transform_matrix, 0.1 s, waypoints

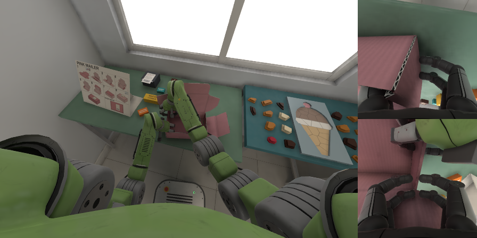R 550 126 895, 11 24 -97, -24 95 21, 10, tips 18 -15 131, 18 11 131, -18 11 130, -18 -12 131. L 477 125 813, 33 -18 -93, 7 98 -16, 9, tips 19 10 128, 18 -15 129, -18 -13 129, -18 11 129. Base. Head 6 58. Camera 102 8 1557, 53 6 -85, 11 -99 0
right matrix: -0.966 -0.237 0.105 0.550 -0.207 0.949 0.238 0.126 -0.156 0.208 -0.966 0.895; gripper: 0.010; thumb: 0.018 -0.015 0.131; index: 0.018 0.011 0.131; middle: -0.018 0.011 0.130; ring: -0.018 -0.012 0.131
left matrix: -0.940 0.073 0.333 0.477 0.013 0.984 -0.180 0.125 -0.341 -0.165 -0.926 0.813; gripper: 0.009; thumb: 0.019 0.010 0.128; index: 0.018 -0.015 0.129; middle: -0.018 -0.013 0.129; ring: -0.018 0.011 0.129
base: 0.000 0.000 0.000
head: 0.106 1.011

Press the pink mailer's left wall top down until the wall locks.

right matrix: -0.966 -0.235 0.104 0.552 -0.206 0.950 0.236 0.125 -0.154 0.207 -0.966 0.895; gripper: 0.000; thumb: 0.018 -0.009 0.131; index: 0.018 0.004 0.131; middle: -0.018 0.004 0.130; ring: -0.018 -0.005 0.131
left matrix: -0.939 0.080 0.334 0.476 0.019 0.983 -0.183 0.125 -0.343 -0.166 -0.925 0.813; gripper: 0.007; index: 0.018 -0.013 0.127; middle: -0.018 -0.009 0.127; ring: -0.018 0.007 0.127
head: 0.099 1.012
